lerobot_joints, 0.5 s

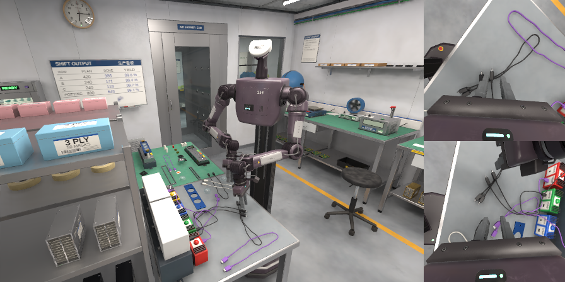R joints 0 32 -52 117 -8 -68 -12, 364 -30 135, 42 19 -89, 90 -20 38, 26. L joints 13 7 -40 82 29 -95 103, 459 108 86, 2 22 -97, 100 7 4, 26. Torso joints 922. Base. Camera 1269 470 790, -77 -53 -36, -56 83 -2
{"right_j1.pos": -0.3, "right_j2.pos": 32.2, "right_j3.pos": -51.9, "right_j4.pos": 117.2, "right_j5.pos": -8.5, "right_j6.pos": -67.7, "right_j7.pos": -11.7, "right_grip.pos": 23, "left_j1.pos": 12.9, "left_j2.pos": 6.9, "left_j3.pos": -40.3, "left_j4.pos": 82.4, "left_j5.pos": 28.9, "left_j6.pos": -95.4, "left_j7.pos": 103.4, "left_grip.pos": 24, "t1.pos": 921.9, "forward.pos": 0.0, "left.pos": 0.0, "turn_left.pos": 0.0}

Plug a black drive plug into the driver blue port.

{"right_j1.pos": -0.4, "right_j2.pos": 32.0, "right_j3.pos": -51.7, "right_j4.pos": 117.3, "right_j5.pos": -8.8, "right_j6.pos": -67.9, "right_j7.pos": -11.7, "right_grip.pos": 23, "left_j1.pos": 15.1, "left_j2.pos": 4.6, "left_j3.pos": -41.3, "left_j4.pos": 76.7, "left_j5.pos": 29.7, "left_j6.pos": -96.4, "left_j7.pos": 105.7, "left_grip.pos": 24, "t1.pos": 921.9, "forward.pos": 0.1, "left.pos": 0.1, "turn_left.pos": 0.0}
